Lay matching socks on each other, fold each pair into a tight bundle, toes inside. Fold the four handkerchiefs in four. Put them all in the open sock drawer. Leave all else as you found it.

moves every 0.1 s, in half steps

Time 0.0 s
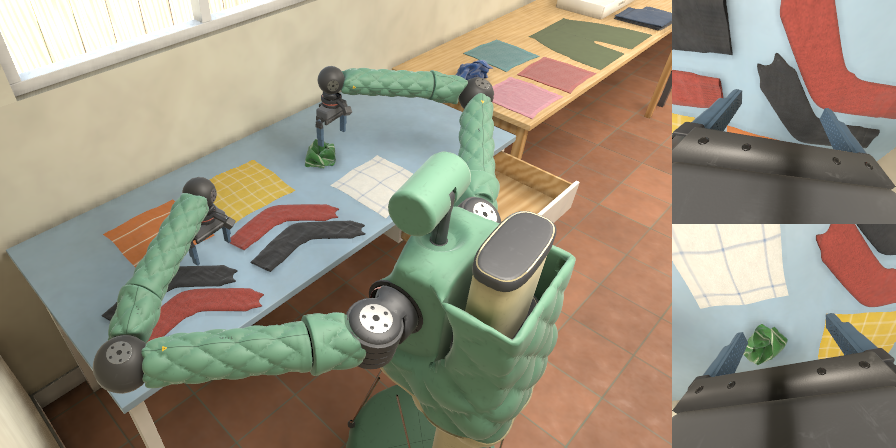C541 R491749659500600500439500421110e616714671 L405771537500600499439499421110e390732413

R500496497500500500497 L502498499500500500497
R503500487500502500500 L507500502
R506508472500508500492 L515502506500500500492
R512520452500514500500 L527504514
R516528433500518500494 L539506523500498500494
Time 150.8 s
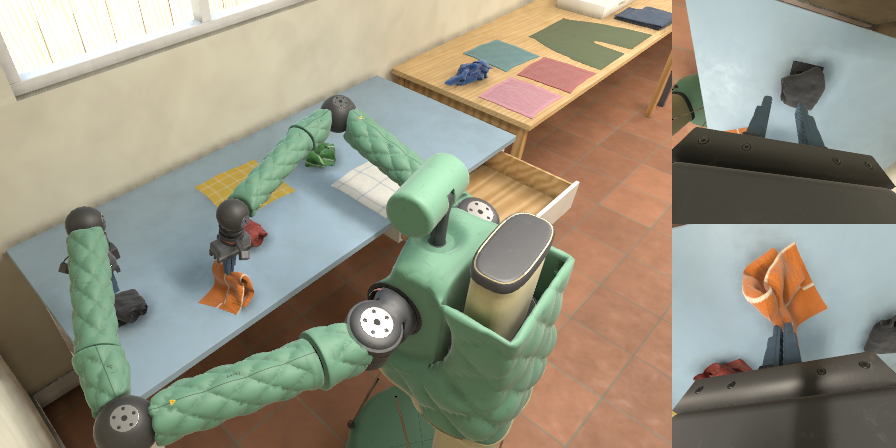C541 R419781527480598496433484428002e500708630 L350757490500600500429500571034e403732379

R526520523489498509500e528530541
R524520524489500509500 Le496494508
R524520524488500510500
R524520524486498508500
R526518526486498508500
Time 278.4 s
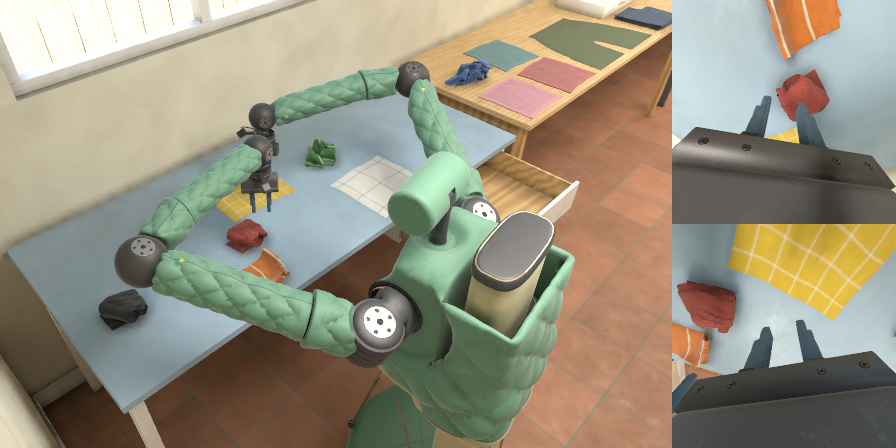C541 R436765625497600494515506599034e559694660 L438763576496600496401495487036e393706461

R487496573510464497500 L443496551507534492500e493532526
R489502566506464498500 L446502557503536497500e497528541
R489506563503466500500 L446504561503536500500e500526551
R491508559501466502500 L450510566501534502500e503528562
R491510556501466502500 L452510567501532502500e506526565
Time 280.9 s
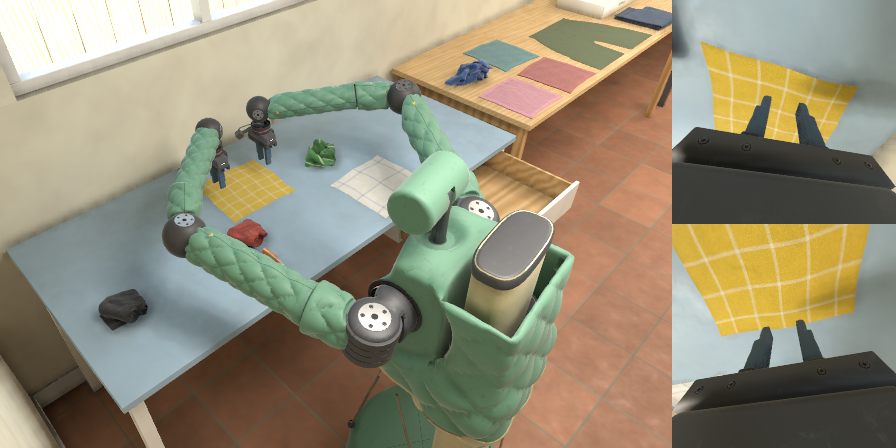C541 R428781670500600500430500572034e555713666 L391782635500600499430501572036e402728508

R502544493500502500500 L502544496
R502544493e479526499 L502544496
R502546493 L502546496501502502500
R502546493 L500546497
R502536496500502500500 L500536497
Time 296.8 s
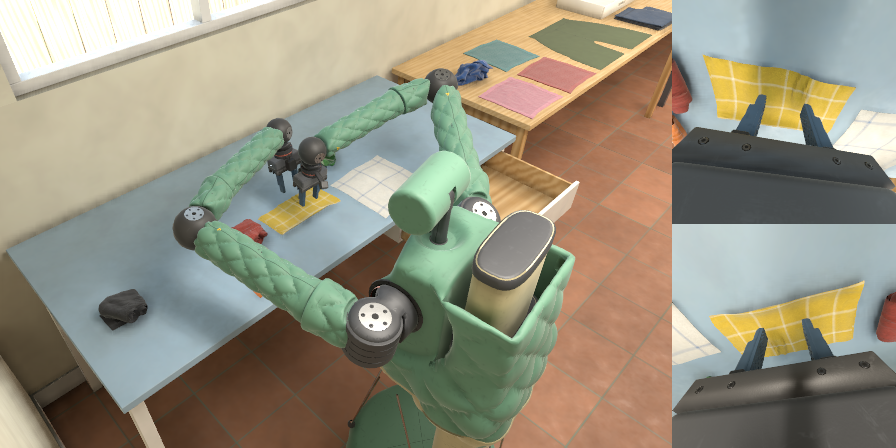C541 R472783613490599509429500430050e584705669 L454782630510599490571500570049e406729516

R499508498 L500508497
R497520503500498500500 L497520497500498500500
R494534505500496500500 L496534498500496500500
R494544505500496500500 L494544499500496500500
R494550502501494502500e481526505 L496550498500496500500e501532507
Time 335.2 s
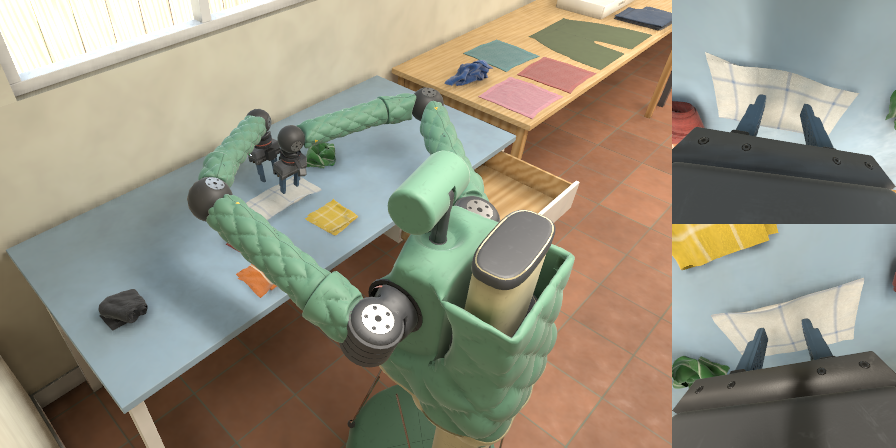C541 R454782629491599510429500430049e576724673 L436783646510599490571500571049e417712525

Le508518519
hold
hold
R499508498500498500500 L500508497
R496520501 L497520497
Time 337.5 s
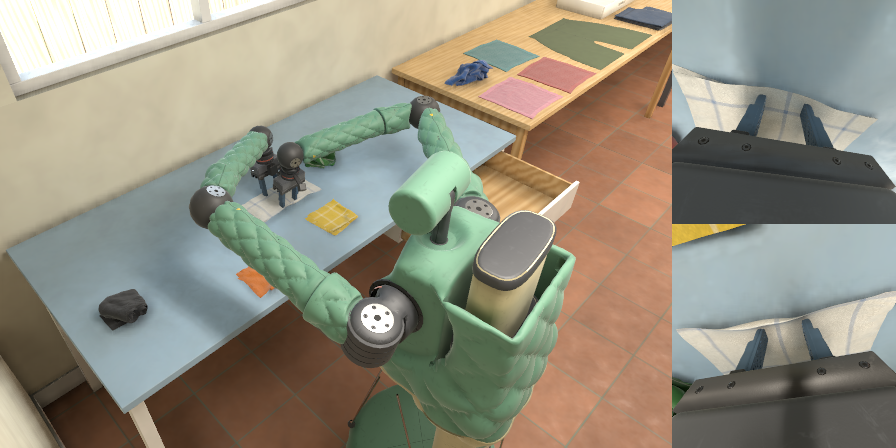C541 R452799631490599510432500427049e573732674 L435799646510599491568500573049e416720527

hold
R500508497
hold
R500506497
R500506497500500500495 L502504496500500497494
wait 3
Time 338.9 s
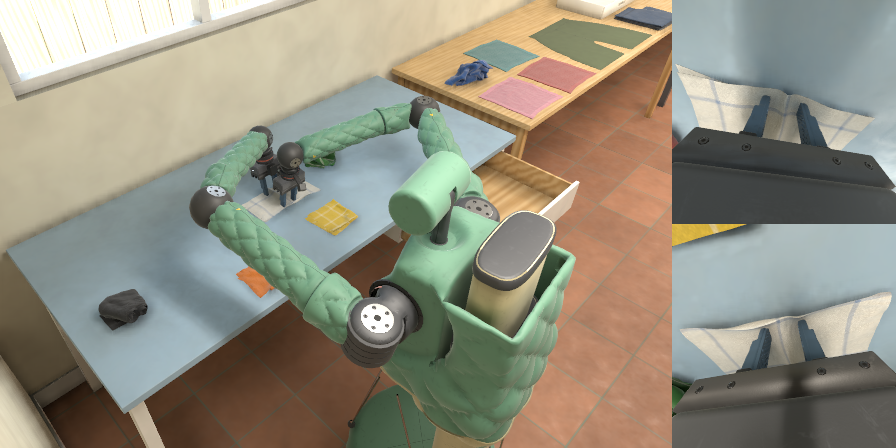C541 R452799631490599510432500426038e573732674 L435799646510599490568500573039e416720527

R502504499500500500495 L500504497502500499494
R502506499
L502506496
hold
R500506497500500500494 L502504499500500500495
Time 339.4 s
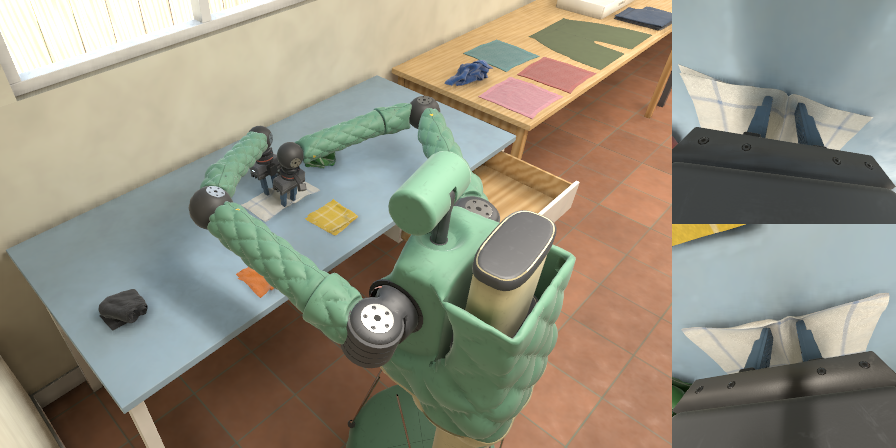C541 R452799631489599510432500426034e573732674 L435799646510599491568500573033e416720527

hold
hold
L502506496
R500506497500500500495 L502504496500500497494
hold
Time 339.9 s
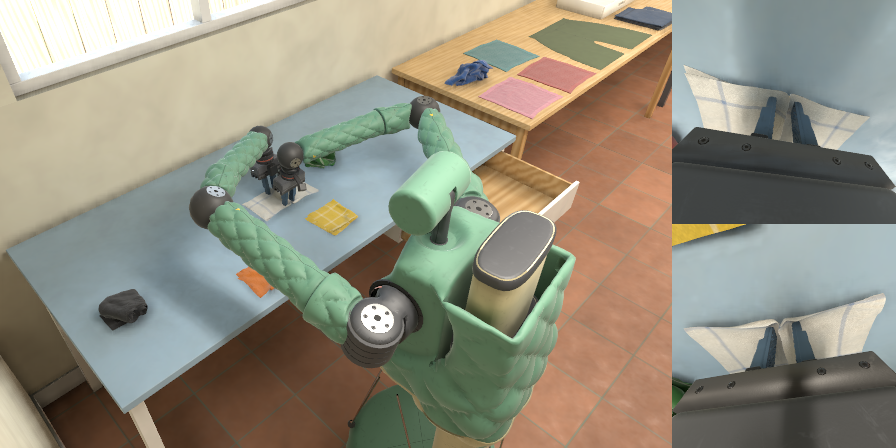C541 R452799631489599510432500426023e573732674 L435799646510599490568500573022e416721527

hold
L500506497500500500500
R502506499500502500494 L500506497500500500495
L500504497
hold
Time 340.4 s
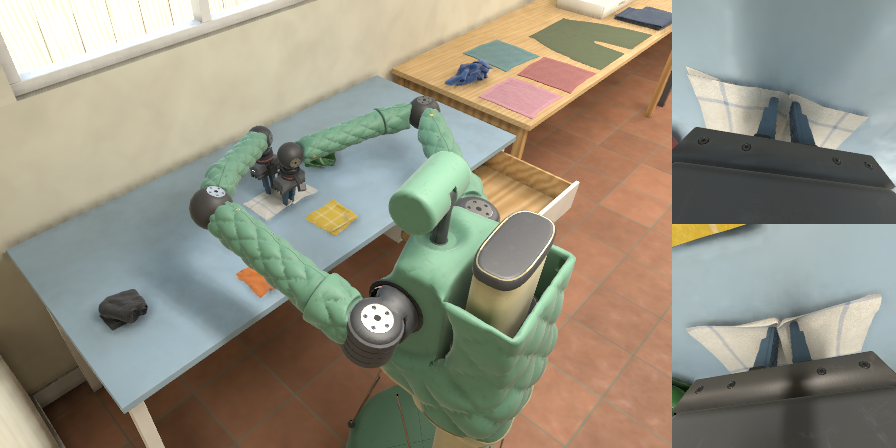C541 R452799631489599510432500427018e573732674 L435799646510599490568500573018e416721527

R500506497
R500506497500500500494 L502504496500500500494
hold
hold
hold
R500506497500500500494 L502506499502500499494
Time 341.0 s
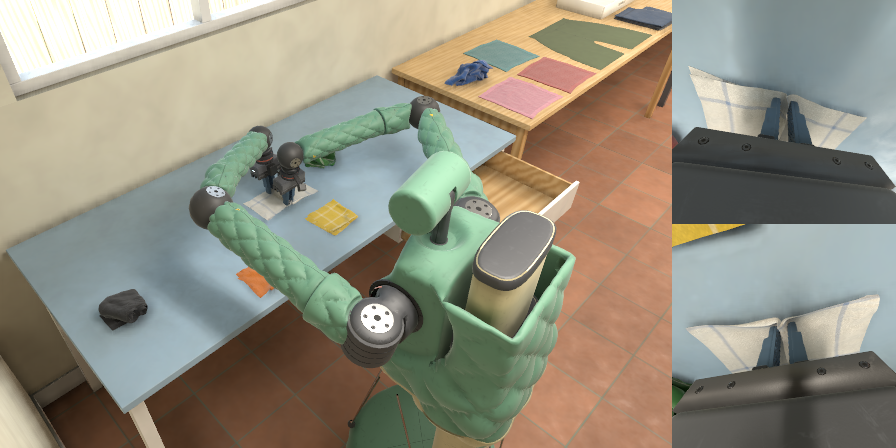C541 R452799631489599510432500427012e573732674 L435799646510599490568500573012e416721527

R500506497500500500494 L502504499502500499494
hold
L500506497
hold
R502506499500500500490
L500504497
hold
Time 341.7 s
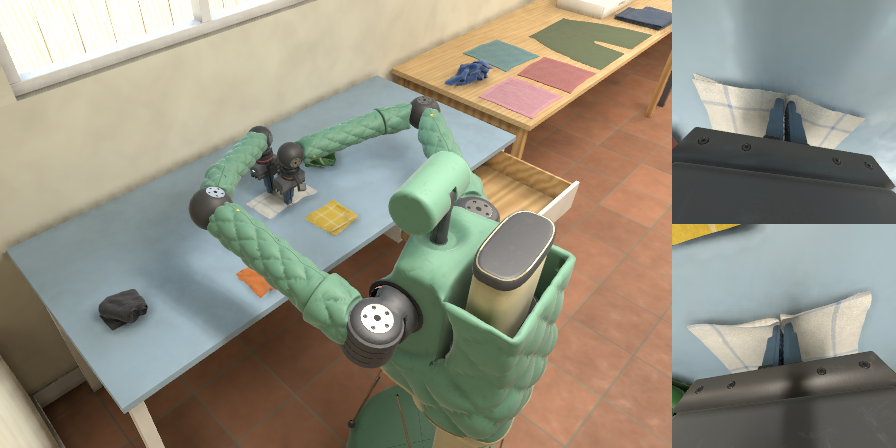C541 R452799631489599510432500427003e573732674 L435799646511599491568500573004e416721527

hold
hold
hold
hold
hold
L500506497
hold
R500508497 L500504497
hold
hold
R502506496
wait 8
R500508497
hold
R502506496 L500506497
hold
L500504497
hold
hold
hold
hold
hold
hold
R500508497
hold
R503506497
hold
L500506497
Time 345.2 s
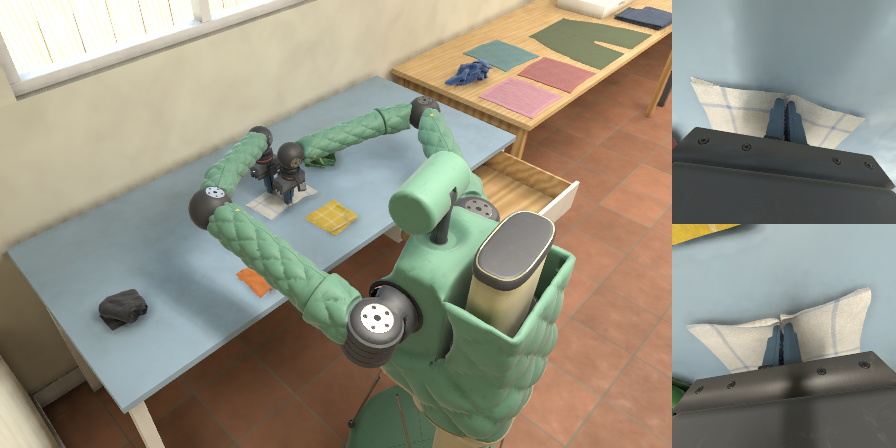C541 R452799631489599510432500427003e573732674 L435799646511599491568499573004e415721527

hold
R500508497 L500504497
hold
hold
R502506496
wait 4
R500508497
hold
hold
R500496497 L502494499
R503482497499500498500 L502480499
R503462497 L502460499500500500495
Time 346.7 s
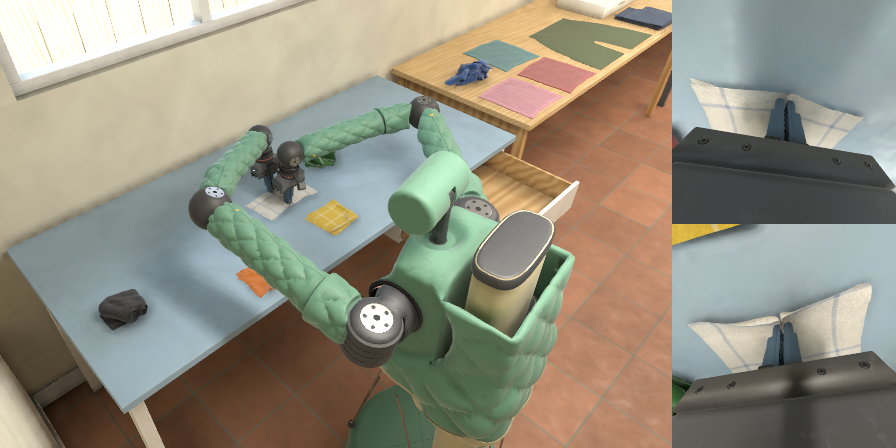C541 R452798631490599509432500427003e573732674 L435797647511599490568500573003e416721527

R502444496500498497500 L502442496e512482511
R501436494 L502436496
R499438496 L501440494
R500440497 L499442496498500501500
R499440496 L499442496e514484512
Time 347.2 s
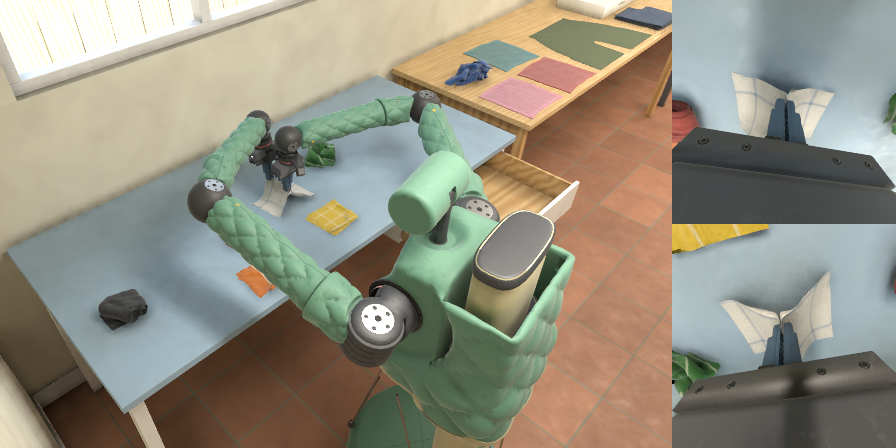C541 R452782631491599509432501426003e574726673 L435783646510599490568500573002e417714525

R499440496e493478495 L501438494
R498440491e489474493 L498440491
R495444481500502500500 L495446481502502499500
R488454469500504500500 L490454472500504500500
R482466458500504500500 L484466461500504500500
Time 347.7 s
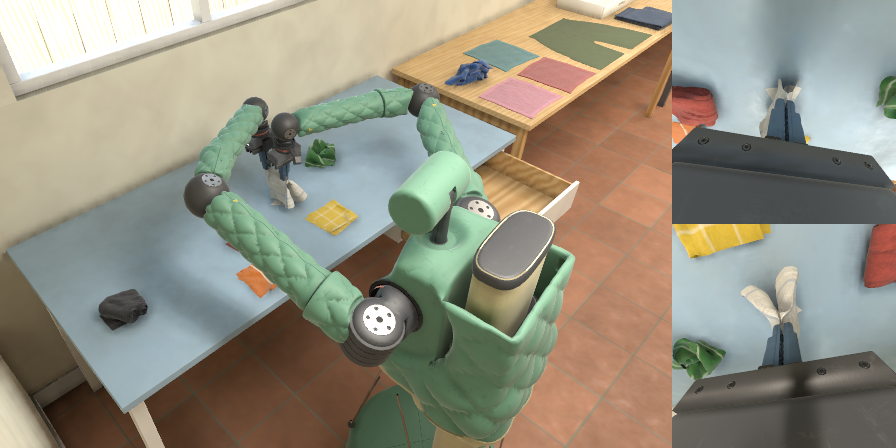C541 R450770628491599509432500427003e571719671 L434770643510599490569500573002e416706522

R478476451500504500500 L482474455500504500500e484494474
R477484449500504500500 L478482451500504500500
R477488446500504500500 L480486449500504500500
R477492446 L479492445
R476496445 L477496446e477508465
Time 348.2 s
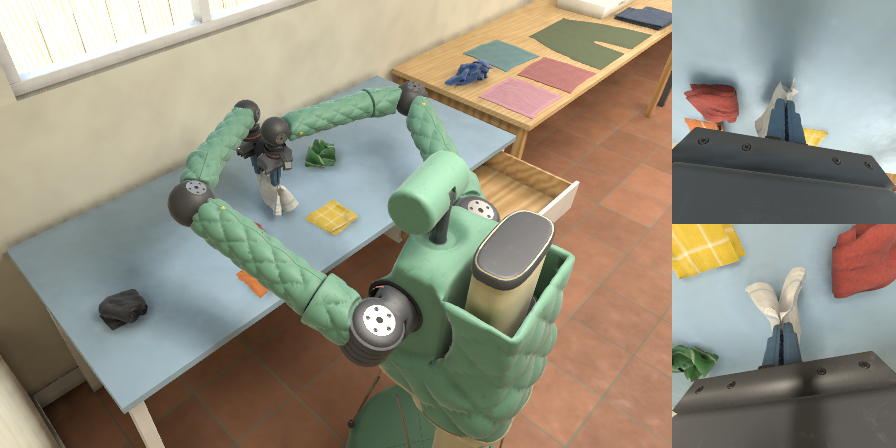C541 R444766614491599509429500429003e561716668 L428766630510599490571500570002e410703510

R476498445 L476498445e478506464
R479500448 L479500448e480508465
R483500457 L482500455e483510475
R489500468 L486500467
R495500481 L493500482
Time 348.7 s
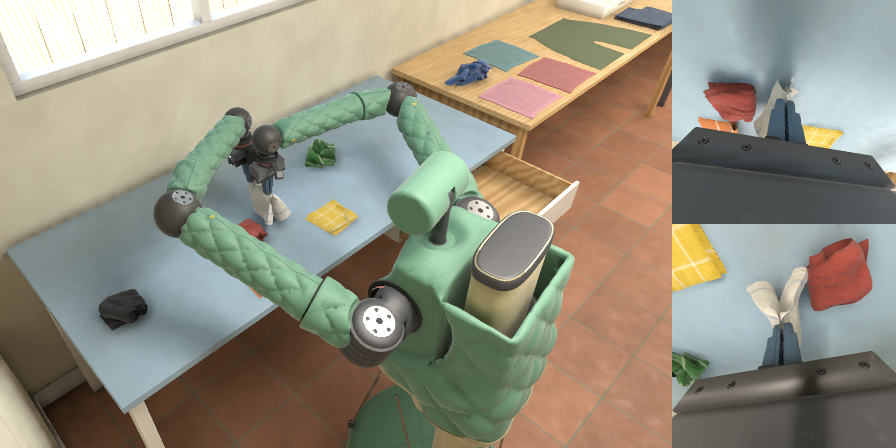C541 R439767603491599509429500429003e551714665 L423767620510599490571500570002e405702499

hold
hold
hold
hold
hold
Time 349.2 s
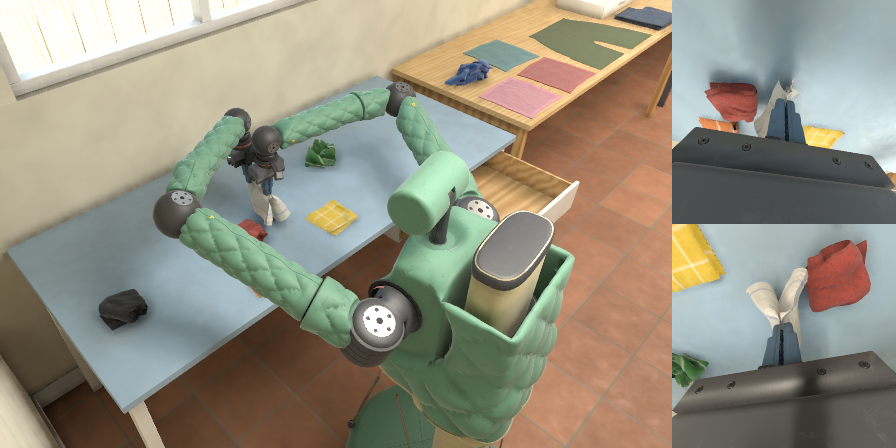C541 R439767603491599509429500429003e551714665 L423767619510599490571500570002e404702499

hold
hold
hold
hold
R504502502 L507502502
R511508507 L512508508
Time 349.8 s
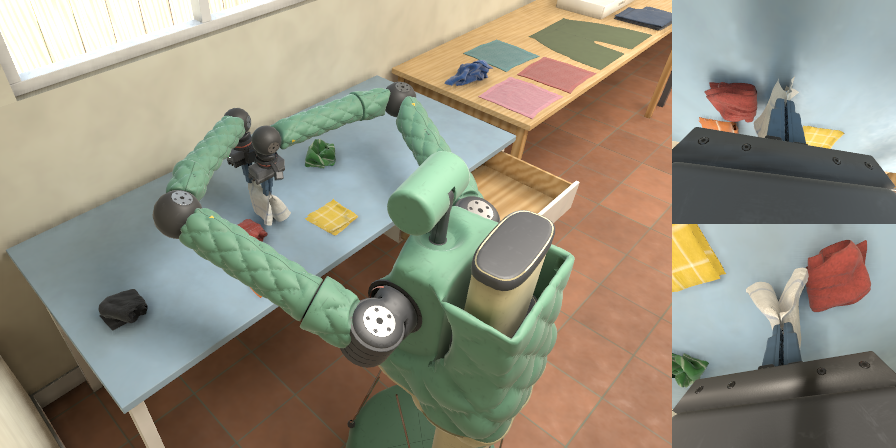C541 R439768603491599509429500429003e551714665 L423767620510599490571500570002e405702499

R518516516 L518514516
R523518520e522514511 L523518520
R526520523498500501500 L526520523498500501500
R525516521497500505500 L525518521497500505500e520514551
R526518523493500508500 L526516523493500508500e527508556
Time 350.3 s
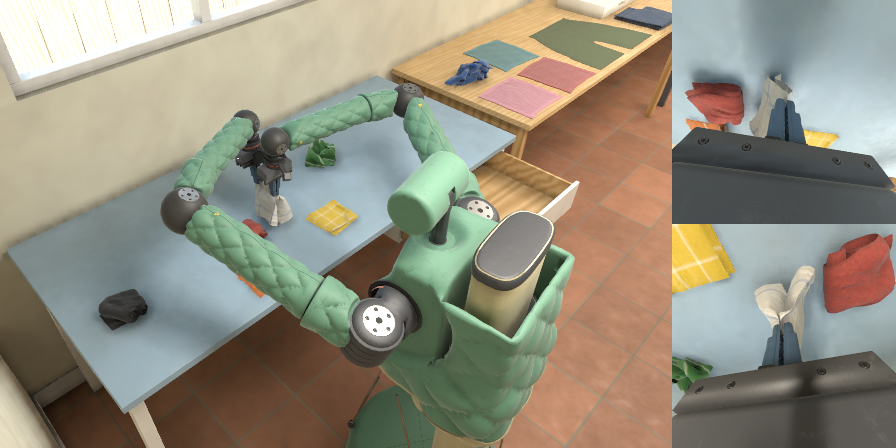C541 R445773609490599508429498429003e559717668 L429773625509599488571502570002e407705506

R529516523493500508500 L526516523493500508500e528508554
R526514523492502506500 L526516523493502508500e527512553
R523514520491502508500 L523516520492500509500e530514556
R523516520490500510500 L523516520490500510500e533514560
R525518521490500510500 L525516521490500510500e537512562
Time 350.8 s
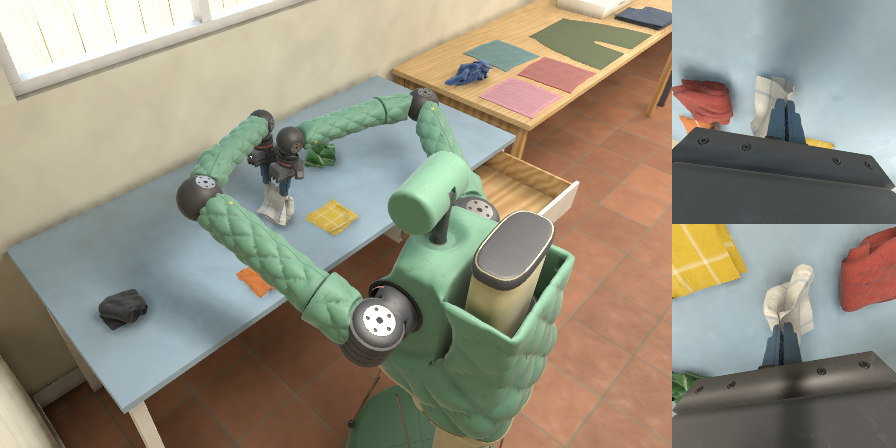C541 R451778615482598501429488430003e573724673 L435778631501598481571513570002e414704518

R524514524489500512500 L526514523490500510500
R525516521489500512500 L525516521489500512500
R525516521489500512500 L525518521489500512500
R523514520489500512500 L525516521487500513500
R523514520487500513500 L523514520488500514500
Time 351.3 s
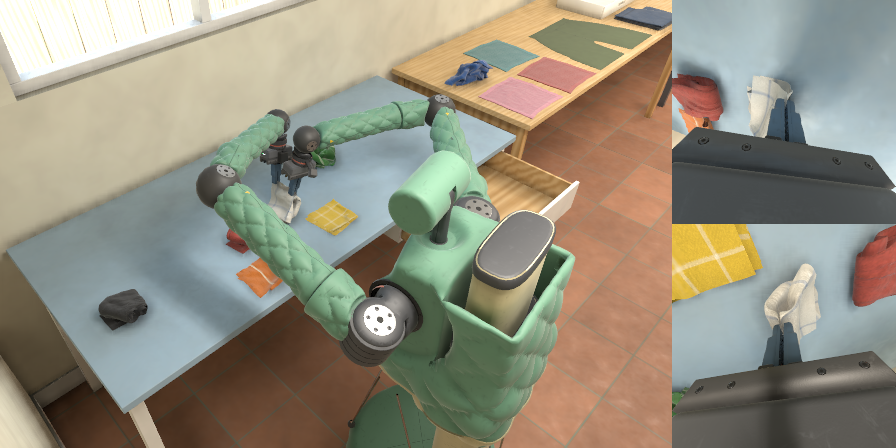C541 R458782622472596491431474432003e589732676 L442782638491595471569527568002e424705530

R525514521486500514500 L523514520487502516500
R525516521486500514500 L523514520486502514500e557522567
R523516522486500514500 L525516521486500514500e560524568
R522516521486500514500 L523516520487500516500e560526565
R523516520486500514500 L523516520487500516500e560534565
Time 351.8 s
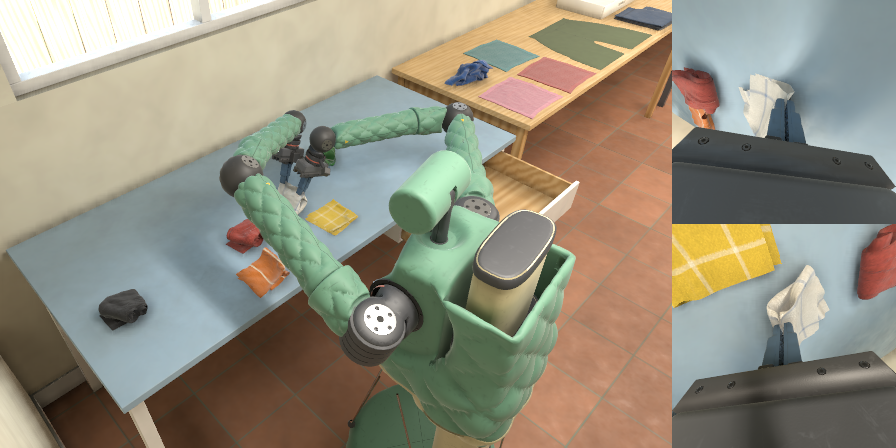C541 R464787628461590479436457437003e605740676 L448787644479589460564543563002e437707544

R523518520486500514500 L523518520486500514500e563540565
R523516520486500514500 L522518521487500513500e563540562
R523518520486500514500 L521518519487500513500
R521518519487500513500 L522518518486500514500
R521518519487500513500 L522518518486502514500
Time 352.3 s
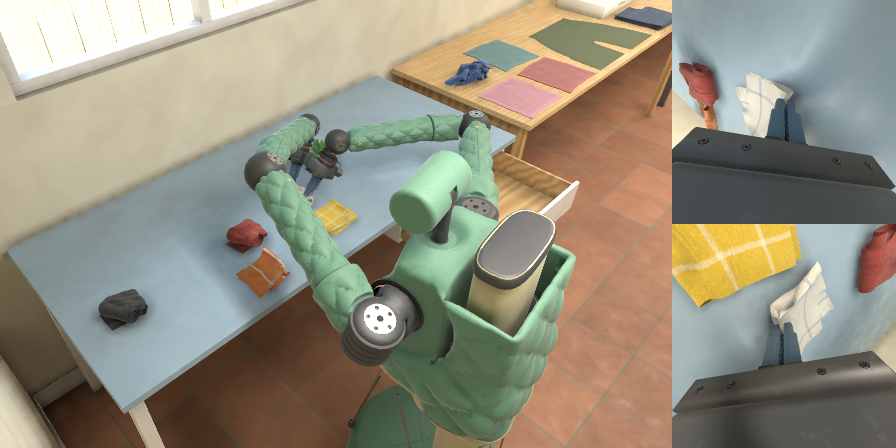C541 R470792634450581469442442443003e621747674 L454792650469580449558558557002e450713556

R521516519489500512500 L522518518490502513500
R519512518490500510500 L517514515492500512500
R513508510493500508500 L513510510493500508500
R507504502495500504500 L508504504495500504500
hold
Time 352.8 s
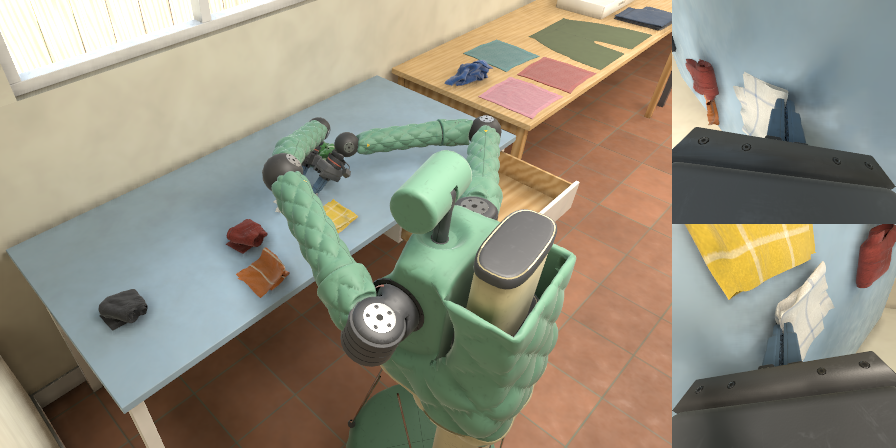C541 R474796638444574463447434447003e629751672 L458796654463573443553567552002e460719563

hold
R500496497
L499496496500500500518
L497492493
L492488491
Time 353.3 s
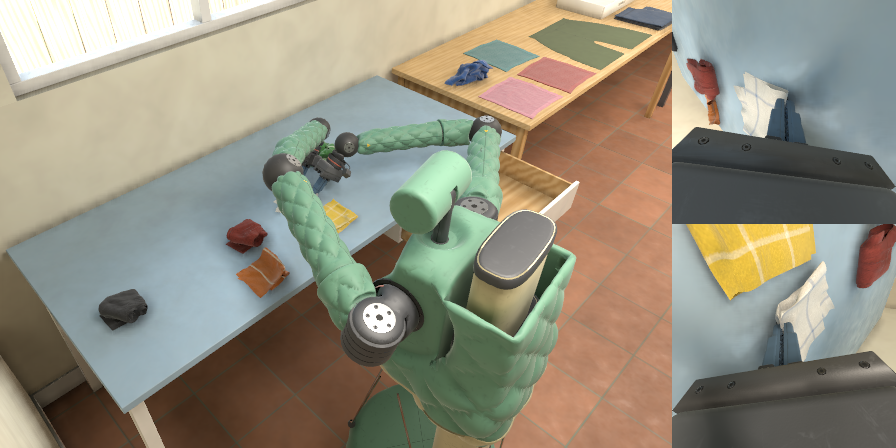C541 R474796638444574463447434448003e629751672 L458796653463573443553567552004e460719563

hold
L499494496
L508492507e529522520
L514484514502500499500e537520524
L514470517507500497500e525510516
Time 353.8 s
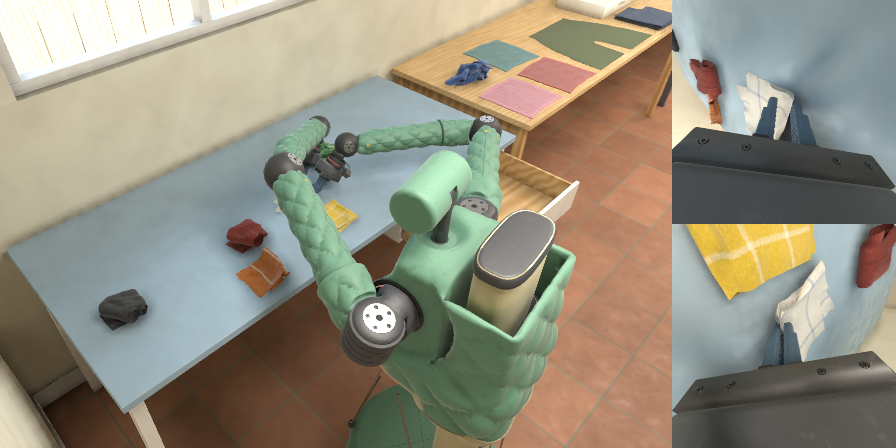C541 R474796638444574463447434448003e629751672 L458794655463574443553567552020e461718564

L503462510515502493497e502492499
L489456499524504488500
L481460489530504486497
L472460484534504485500
L470466478533504484497
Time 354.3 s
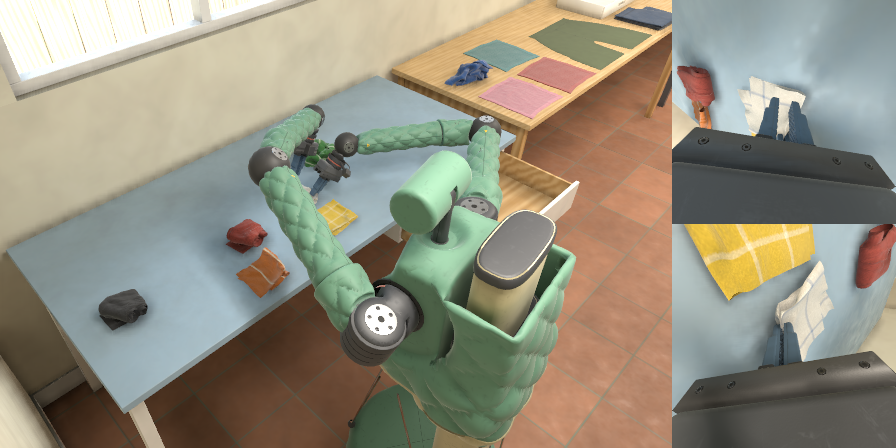C541 R474796637444574463447434448003e629751672 L456786655468585458560552561016e450707554

L469474471533504481500e419480434
L473484463529502479497e419492432
L474490454526500479500e417502426
L472494446524500478500e417510423
L474496442519500479500e424514422
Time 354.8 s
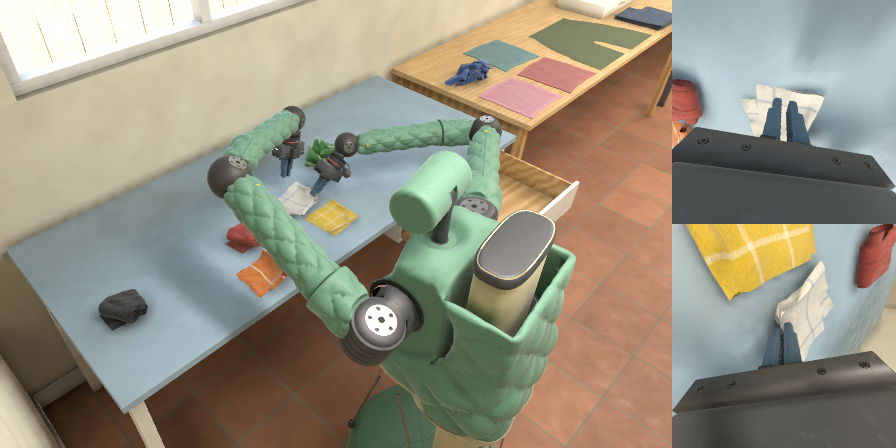C541 R474796638444574463447434448003e630751672 L448782646485598485568521570009e427701532

L474496439518502481500e428518420
L478498441518502481500e433524423
L478496441518500481491
L481496438519500479500
L484498439521502478500
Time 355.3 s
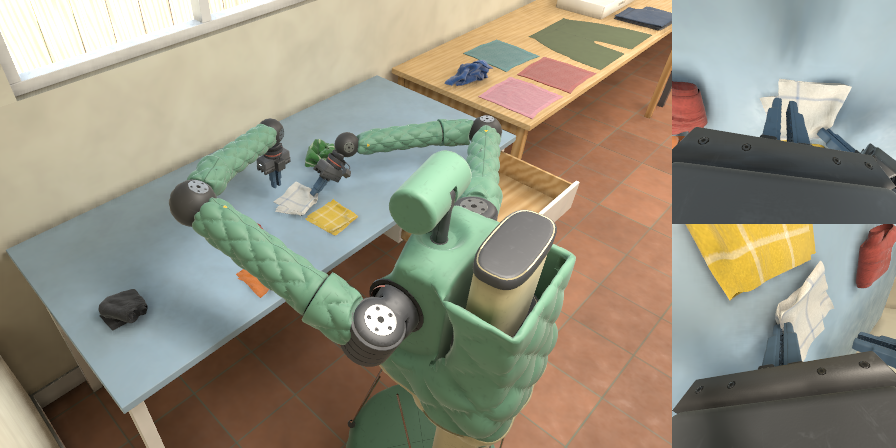C541 R474796638444574463447434448003e630751672 L442781630502600502570497571005e408704508

L488504440519502479500e446542417
L491510441518500481500e454540424
L501514453516500485500
L506514467513500487500
L506508482
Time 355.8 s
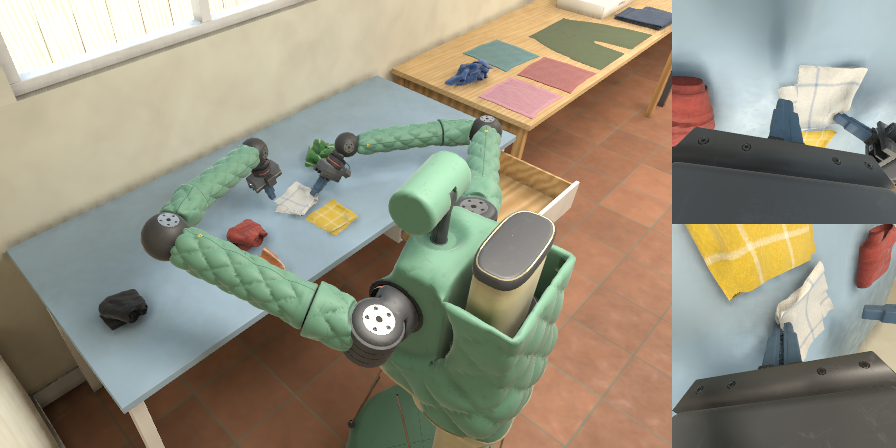C541 R474796637444574463447434448003e630751672 L440784618517597517569476568000e397712488

L504502492
hold
hold
L503504500502500499500
L507514505
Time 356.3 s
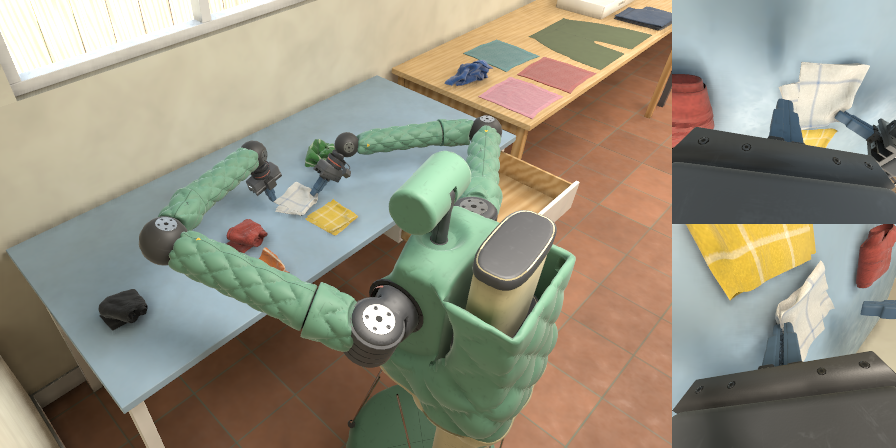C541 R474796638444574463447434448003e630751672 L441785618518597518569474568000e396714487

L513528510
L518534513e506522533
L518540513e506524533
L513540510e505526532
L507534502
